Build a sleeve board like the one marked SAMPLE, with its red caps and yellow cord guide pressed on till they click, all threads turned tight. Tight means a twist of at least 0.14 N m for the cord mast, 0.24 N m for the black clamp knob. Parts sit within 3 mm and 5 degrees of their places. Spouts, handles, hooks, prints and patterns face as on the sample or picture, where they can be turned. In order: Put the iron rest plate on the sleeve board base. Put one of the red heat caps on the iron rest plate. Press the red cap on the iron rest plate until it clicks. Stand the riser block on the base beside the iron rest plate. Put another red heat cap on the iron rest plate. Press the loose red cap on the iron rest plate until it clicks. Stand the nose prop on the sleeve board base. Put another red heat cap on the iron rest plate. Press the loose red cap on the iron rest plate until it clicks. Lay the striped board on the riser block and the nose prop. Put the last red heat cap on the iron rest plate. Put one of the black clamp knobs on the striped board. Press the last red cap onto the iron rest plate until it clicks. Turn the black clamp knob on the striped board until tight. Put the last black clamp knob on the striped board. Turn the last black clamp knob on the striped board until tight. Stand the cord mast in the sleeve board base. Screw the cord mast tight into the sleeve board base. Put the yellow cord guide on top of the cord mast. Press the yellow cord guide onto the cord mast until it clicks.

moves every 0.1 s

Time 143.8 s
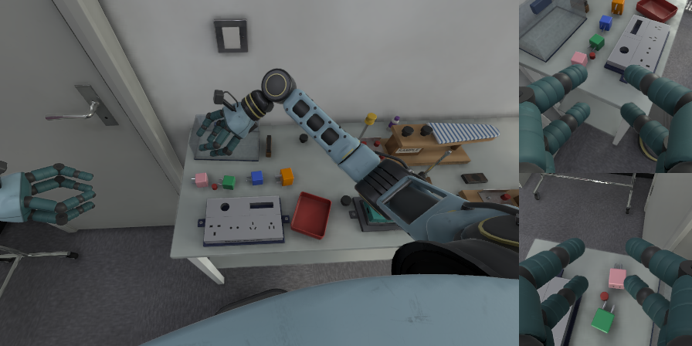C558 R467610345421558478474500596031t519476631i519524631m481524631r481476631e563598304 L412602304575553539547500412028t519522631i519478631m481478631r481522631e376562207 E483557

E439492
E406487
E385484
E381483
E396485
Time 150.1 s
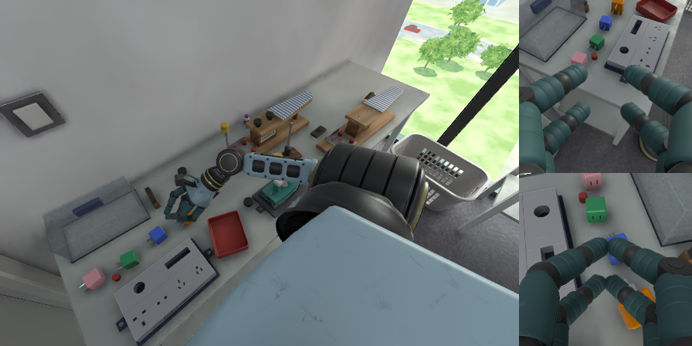C552 R445638325426557465457500590000t519495632i519509632m481507632r481493632e557600324 L387604230532553578592500462028t519522631i519478631m481478631r481522631e422564132 E443552

R555491539500520500500t500503498i500495497m500494497r500506497
R555492538500520500500i500495497
R556493539500520500500t500504498r500507497
R556494539500520500500i500495498m500494498
R556495539501520500500
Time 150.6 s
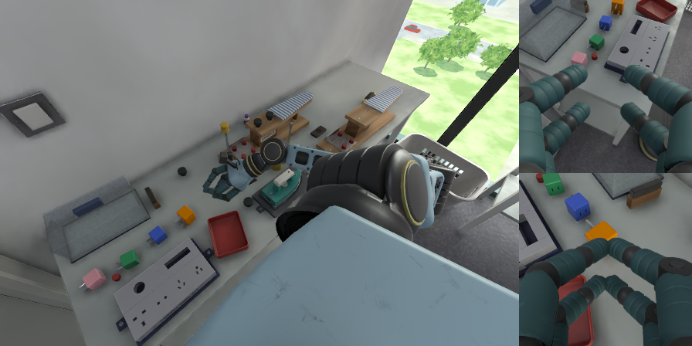C552 R468634343419557488485500599000t519496631i519508631m481506631r481493632e577590314 L387604230532553578592500462028t519522631i519478631m481478631r481522631e422564132 E443552

R556496539500520500500
R556497540501520500500e515501458
R556498540500520500500t500503499m500494497e507509457
R557499540501520500500i500495498r500506497e499516457
R557499539500520500500e497514465
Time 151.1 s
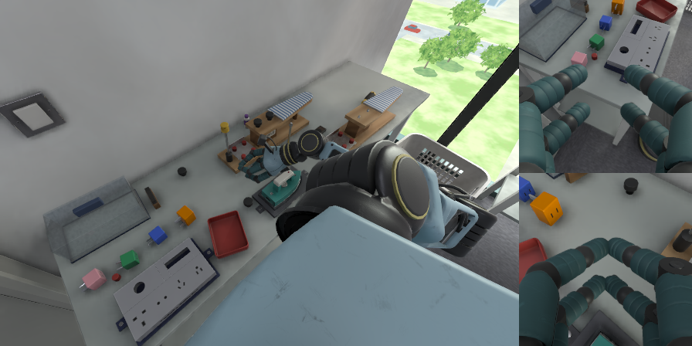C552 R492633361418557512514500599000t519496631i519509631m481506631r481493631e583591296 L387604230532553578592500462028t519522631i519478631m481478631r481522631e422564132 E443552

R556500539500520500500m500495497
R556501539500521500500t500502499
R556502540501521499500r500505498e497506486
R556502540501521499500i500496498m500495498e493510489
R555503540500521500500
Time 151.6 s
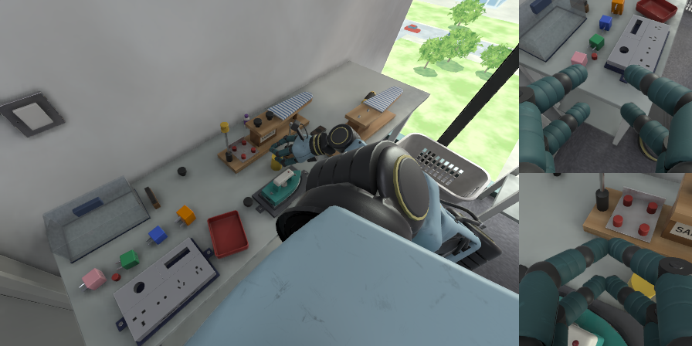C552 R515634379426557536543499590000t519496631i519509631m481506631r481494631e582594288 L387604230532553578592500462028t519522631i519478631m481478631r481522631e422564132 E443552

R555504539500521500500
R555505539500521500500m500495498
R556506539501521500500
R556507539501521500500
R555508540500521499500m500496498r500504498
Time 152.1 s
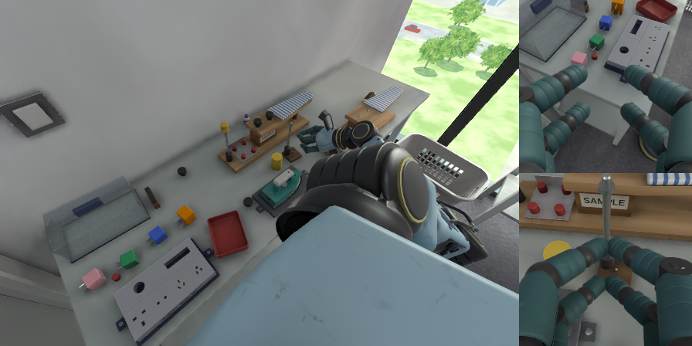C552 R539636396439556556568500573000t519496631i519509631m481506631r481494631e580597289 L387604230532553578592500462028t519522631i519478631m481478631r481522631e422564132 E443552

R554509540500521499500
R554511540500522499500
R553514538501522500500e495500521
R553516538501522499500
R549518535500521499500r500504498
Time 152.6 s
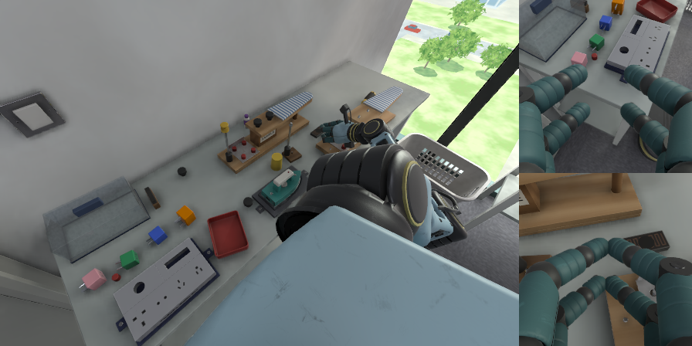C552 R560641412457556570585500552000t519496631i519509631m481506631r481493631e577597298 L387604230532553578592500462028t519522631i519478631m481478631r481522631e422564132 E443552

R542519530500519499500
R532517522500515499500
R521513514500511499500
R512508507500507499500t500502499
hold
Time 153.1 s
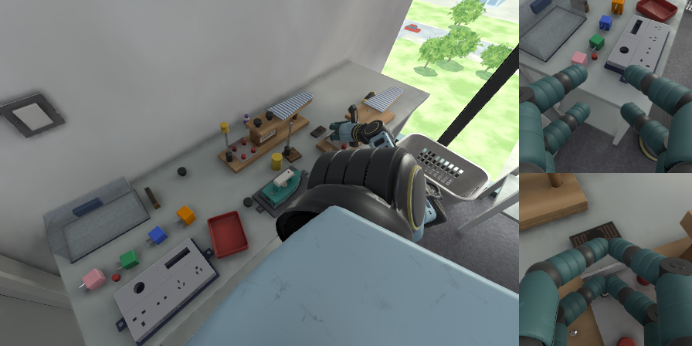C552 R573648422473557578594499534000t519496631i519509631m481506631r481493631e574598306 L387604230532553578592500462028t519522631i519478631m481478631r481522631e422564132 E443552

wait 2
Ri500497498
hold
Rt500501499m500497498
Rr500503498
hold
R500499499t500502499
hold
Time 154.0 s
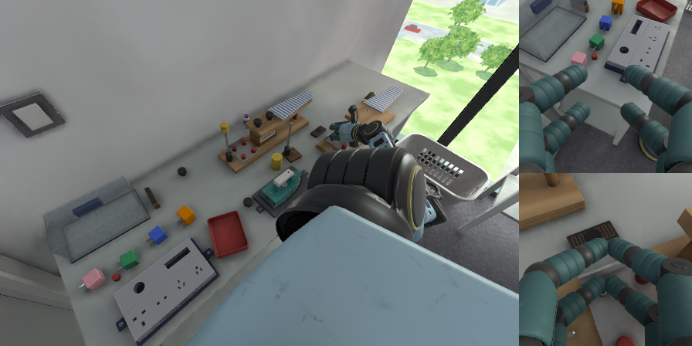C552 R573648422474557578594499533000t519495630i519509630m481506630r481493630e574598307 L387604230532553578592500462028t519522631i519478631m481478631r481522631e422564132 E443552

hold
R500500499
Ri500496499
R500499499 L500500500i500502500m500501500r500499500
R500494499 L499500503500499500500t500496499i500508498m500507498r500493498
R500487499 L497500509499497500500t499500500i500501500m500501500r500499500
R500476500 L494502522498493501500t500495499i500508498m500508498r500492498
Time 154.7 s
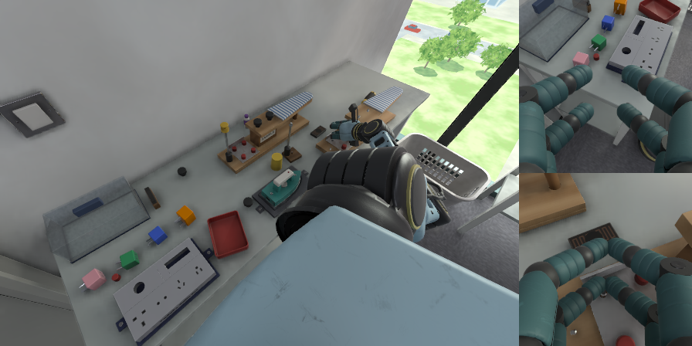C552 R573646422474557578595499533000t519495630i519509630m481506630r481493630e574597306 L386604232531554579593499464023t518521630i519482631m481482630r481518630e421565133 E443552

R500467500 L491504537497489501500t500500501i500498501m500498501r500502501
R500461500 L492508551497484501500
R500460500 L495511560496480501500i500496501m500496501
R500467500 L501516563495477502500
R500476500 L506519564494476502500
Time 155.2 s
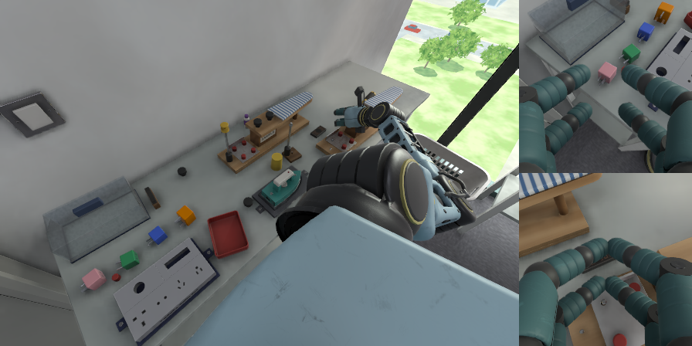C552 R573631422474557578595499533000t519495630i519509630m481506630r481493630e580592303 L383609255510560580599499489024t519520631i519480631m481480631r481520631e416578143 E443552

R500487499 L510523562495475501500
L514526560495474501500
R501498499 L517531557495474501500
L519535553495474500500
L522541547495475499500
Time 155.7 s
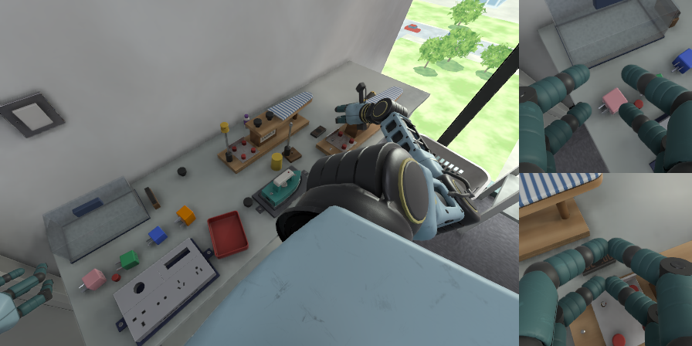C552 R573628422474557578595499533000t519495630i519509630m481506630r481493630e581591303 L388623280481567572597500526024t519520631i519480631m481480631r481520631e413592163 E443552

R500499499 L525546540495476499500
L527552531495478499500
L527554522496480499500
L525551512497484499500
L521544504498488499500
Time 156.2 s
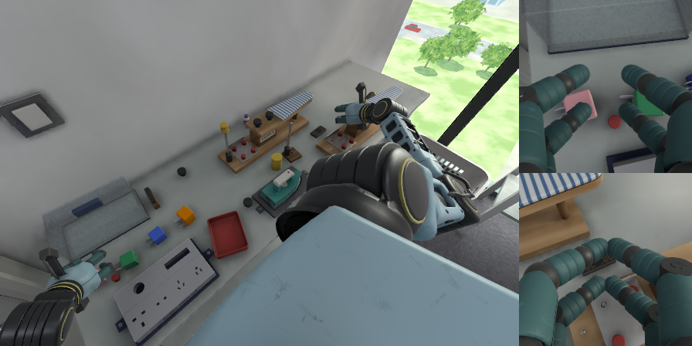C552 R573628422474557578595499533000t519495630i519509630m481506630r481493630e581591302 L398645292463571560585500553024t519520631i519480631m481480631r481520631e425608182 E443552

L515532499e517512507
L510521497499496500500e509506503
L505510498
hold
hold
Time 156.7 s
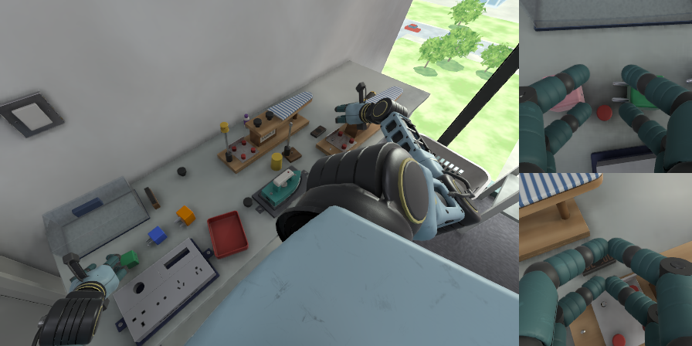C552 R573628422474557578595499533000t519495630i519509630m481506630r481493630e581591303 L401652292460572557582501557024t519520631i519480631m481480631r481520631e430611184 E443552

hold
hold
hold
L499500498
R500498498
L499500498
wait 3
L500502499
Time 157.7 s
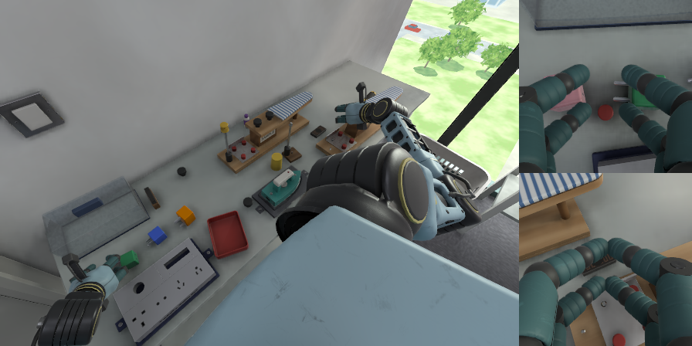C552 R573628421474557578595499533000t519495630i519509630m481506630r481493630e581591302 L401652291460572557582501557024t519520631i519480631m481480631r481520631e430611184 E443552

Ri500497498 L500505499
L500509499500501499500
Ri500497499 L500513499
Rt500501499i500497499 L499515499499502499500
L499515499
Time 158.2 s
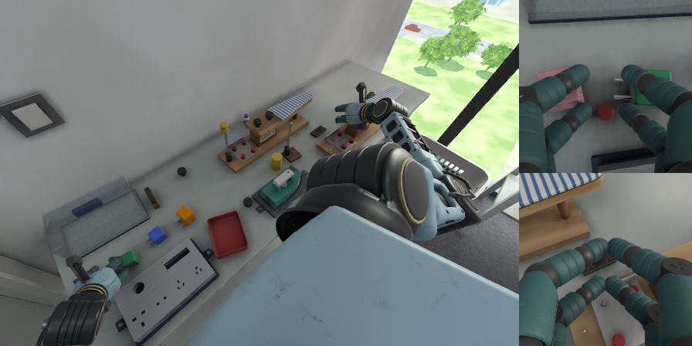C552 R573628421474557578595499533000t519496630i519509630m481506630r481493630e581591302 L401656291461573557583500556024t519520631i519480631m481480631r481520631e431611184 E443552

L499512499499501499500
L500509500
L500506499
Rt500502500 L500503499500501500500
Lm500498500
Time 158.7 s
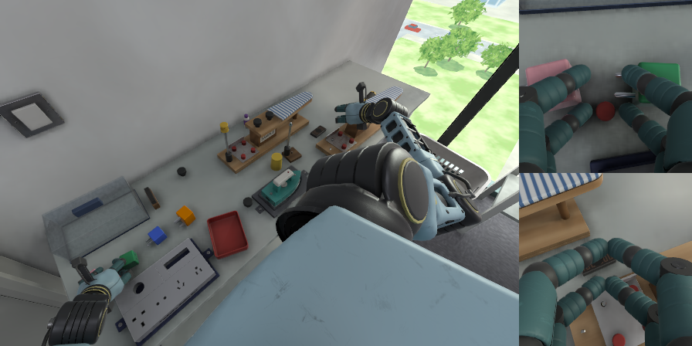C552 R573628421474557578595499533000t519495630i519509630m481506630r481493630e581591302 L401660292463573557583500555023t519520631i519481631m481480631r481520631e431612185 E443552

Ri500496499 Lt500494500i500505500m500504500r500495500
Rt500502499
Lt500494500r500495500
Lt500494500i500505500m500505500r500495500
Lt500494500i500505500m500505500r500495500
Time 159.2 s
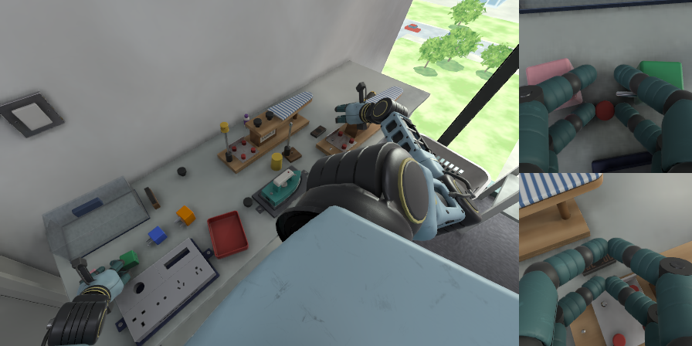C552 R573628421474557578595499533000t519495630i519508631m481506630r481493630e581591302 L401660291463574557584500555012t519513631i519486631m481484631r481516631e431612185 E443552

Lt500494500m500499500r500500499
L500500499t500494499i500505500m500499499r500500499
Lt500495499i500505500
Lt500496500i500505500
Li500505500
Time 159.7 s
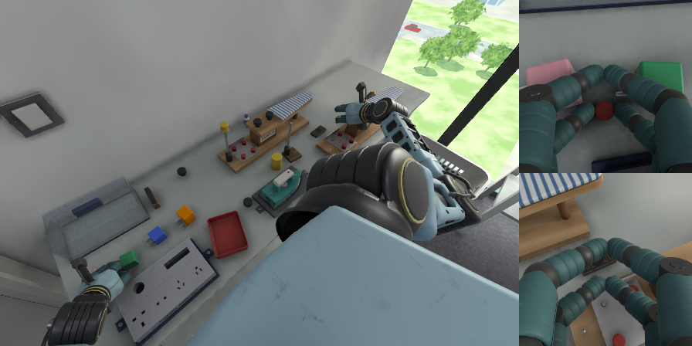C552 R573628421474557578595499533000t519495630i519508631m481506630r481493630e581591302 L401660291463574557584500555000t519506631i519492631m481483631r481516631e431612185 E443552

Lt500498499i500504498m500505499r500495499
Li500504497
Lt500496498i500506497m500507499r500494499
hold
Li500505498
Lr500494498
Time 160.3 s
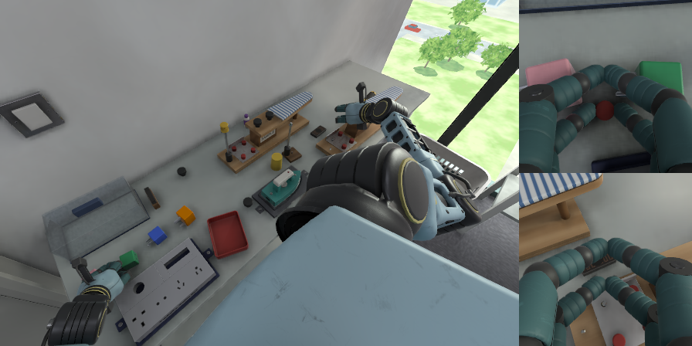C552 R573628421474557578595499533000t519495630i519508631m481506630r481493630e581591302 L401660291463574557584500555000t519505631i519493631m481484631r481515631e431612185 E443552

hold
hold
R499497495500499499500t500500499i500498499m500499499r500501499 L500496499
R497494490499497496500t500492500i500505500m500507500r500493500 L500492499t500497499
R491490479497494491500t500484501i500513501m500516501r500485501e508495485 L500485499
R484486468495490485500t500483501i500515501m500518501r500483501e506500478 L500479499
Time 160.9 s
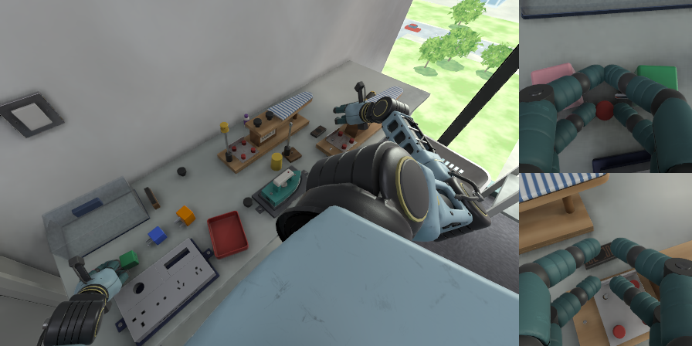C552 R571626417474560576593494537013t519485631i519515631m481515631r481485631e582590300 L401657291463574557584500555000t519505631i519493631m481484631r481515631e431611184 E443552

R474485457493486480500m500513501r500488501e501507474 L500474499i500504498
R467487451492483478500t500495500i500506500m500506500r500494500e499508475 L500471499t500498498
R460490450491481477500e497508479 L500471499
R457494451490479477500e496508484 L500474499
R455497452490478478500i500499500m500499500r500501500e497505490 L500479499t500498499
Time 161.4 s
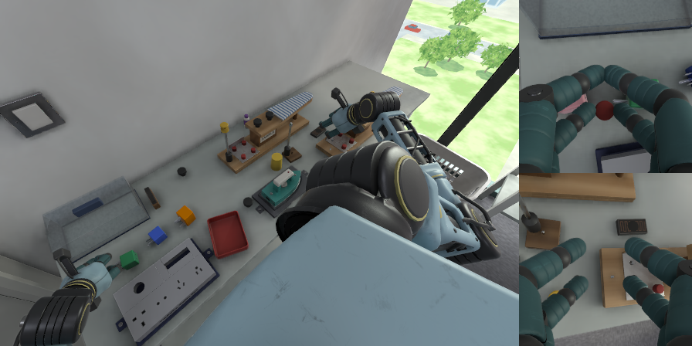C552 R556622397480576562574471561030t519477631i519523631m481524631r481476631e582593290 L401646291463574557584500555000t519505630i519493631m481484631r481515631e428610184 E443552

R454500453489477479500e497505495 L500486500
R452503453489477481500e499502500 L500492500
R451504454489476482500t500501500m500499500r500501500e500499507
R451507456488476483500e497502512
R450509457488475484500e497501519 L501499499
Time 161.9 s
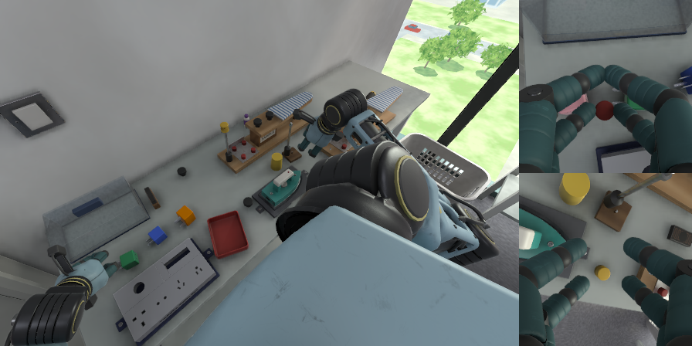C552 R536624377486589543539465585028t519478631i519522631m481522631r481478631e582594289 L401643292463574557584500555000t519506630i519493631m481484631r481515631e427609185 E443552

R450512458488475485500e498497526
R449514459487475486500
R449517461487475488500
R449520463487475489500
R449525465487475491500
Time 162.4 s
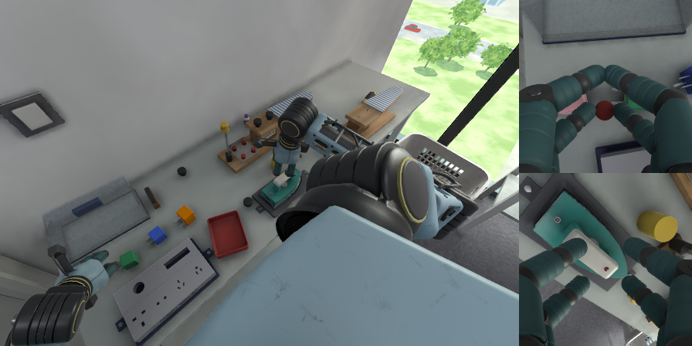C552 R516631362492597524503476597028t519478631i519522631m481522631r481478631e580591303 L401643292463574557584500555000t519506630i519493631m481484631r481515631e427609185 E443552

R450529468487475491500
R452534472487476493500
R456537476488478494500
R464537483490482496500
R472533489492486498500
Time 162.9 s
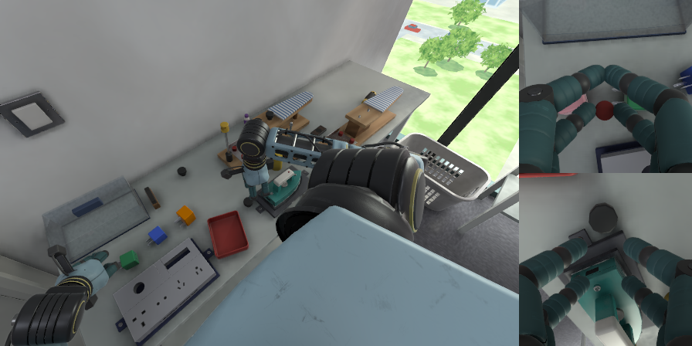C552 R496646350499600505468495595028t519478631i519522631m481522631r481478631e569590322 L401643292463574557584500555000t519506630i519493631m481484631r481515631e428609184 E443552

R482525494494491499500 Lt500498499i500503498
R489516496496494500500
R495508498
hold
hold
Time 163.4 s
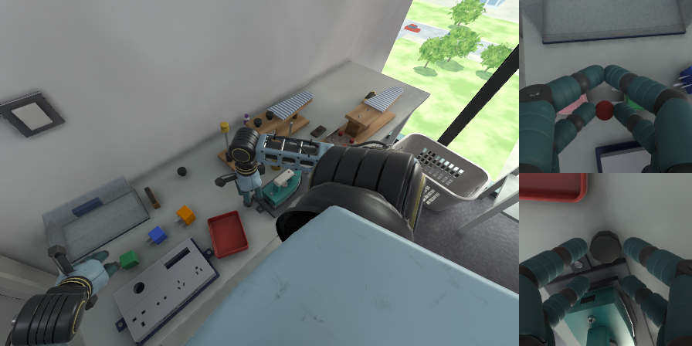C552 R491653348500600500460500591028t519478631i519522631m481522631r481478631e564593326 L401643292463574557584500555000t519505630i519492630m481484631r481515631e428609184 E443552

hold
R500503498501497500500
R499508498501494500500
R499514499501492500500
R499517499500493500500
R500516499
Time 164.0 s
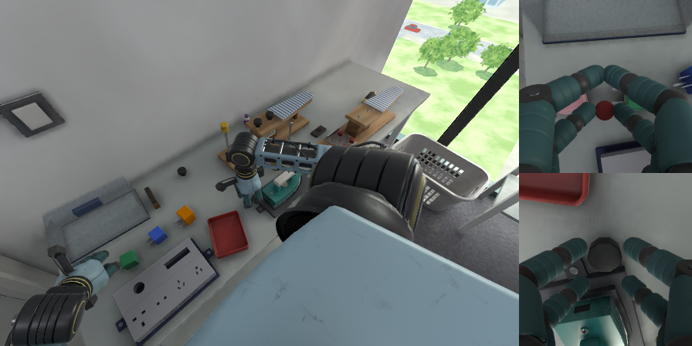C552 R490657348500600500453500588028t519478631i519522631m481522631r481478631e563593326 L401643292463574557584500555000t519505630i519492630m481484631r481515631e428609184 E443552

R500512499t500505500i500494500m500495500r500505500
R500507499
Rt500505500i500494500r500505500
Rt500505500i500494500m500500501r500505500
Rt500505500i500494500m500500499r500505500
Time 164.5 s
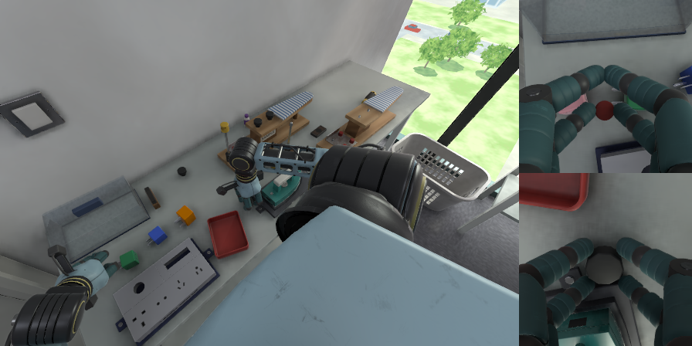C552 R490661348500600500451500587016t519484631i519516631m481519631r481483631e562594325 L401643292463574557584500555000t519505630i519492630m481484631r481515631e428609184 E443552

Rt500505500i500494500m500500499r500505500
R500500499t500501500i500497500r500505500
Ri500500499r500503500
Rt500504498i500493497m500495499r500505498
Rt500507497i500489495m500490497r500509496
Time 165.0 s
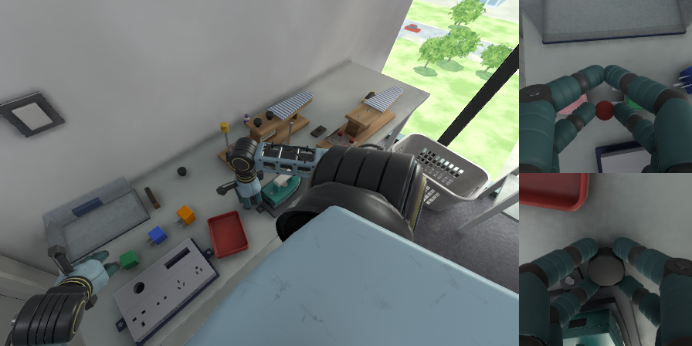C552 R490661348500600500451500587010t519487631i519513631m481519631r481488631e562594325 L401643292463574557584500555000t519505630i519492630m481484631r481515631e428609184 E443552

Rt500505498i500492497m500494498r500505497
R501499498i500492497m500493498r500505498
Rt500503499i500490496m500492498r500505498
Rt500504498i500488495m500491497r500507497 L500499497500499500500
R501496498t500505498i500487495m500489496r500509496 L501497493500497500500
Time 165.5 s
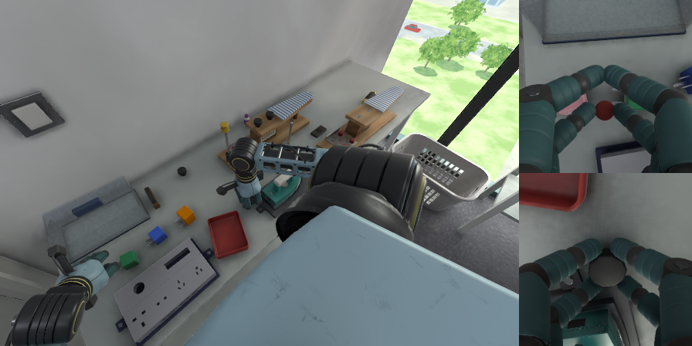C552 R490661348500600500451500587006t519490630i519512631m481518631r481489630e563594325 L401643292463574557584500555000t519505630i519492630m481484631r481515631e428609184 E443552

R501492498t500506498i500486494m500487496r500510496 L502493487500494500500
R501486497 L504484475500489500500e503501487
R501478498t500504499i500488495m500494498r500508497 L505475465500485500500
R500468499t500502499i500491496m500499500r500505498 L505466456500481500500
R500458499 L506461451500479500500
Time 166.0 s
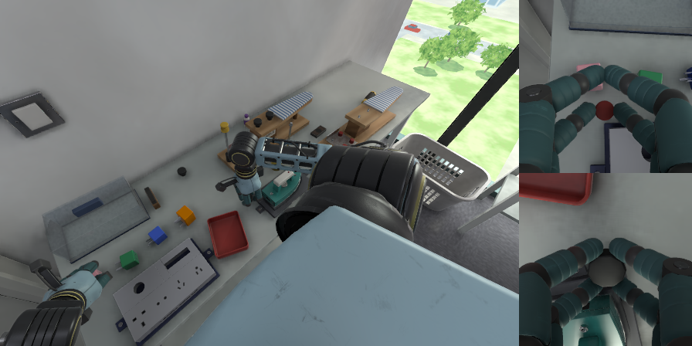C552 R490656348500600500451500587004t519491630i519511631m481513629r481490630e563592326 L402637283456574551576500566000t519505630i519492630m481484631r481515631e429610178 E443552

R500448499t500503499i500489496m500498499r500507497 L506458449500478500500
R500442499t500504498i500488495m500496498r500509496 L506459450500478501500e504501488
R500438499t500505498i500487494m500494498r500511496e500480515 L505464455499479501500e503500493
R500440499e501469521 L505472462499482500500e502500497
R500448499r500509496e503463522 L503482473499487500500
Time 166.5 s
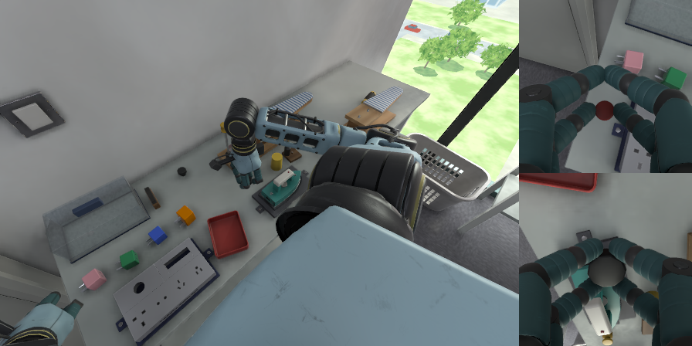C552 R490630348500600500451499587004t519491629i519510631m481513629r481490630e564585332 L405619261441573534550499587000t519505630i519492630m481484631r481515631e432611173 E443552

R500459499e501468518 L502490483499491500500
R500472499e500478512 L501496491
R500482499m500495498e500486507
Re500492504
hold
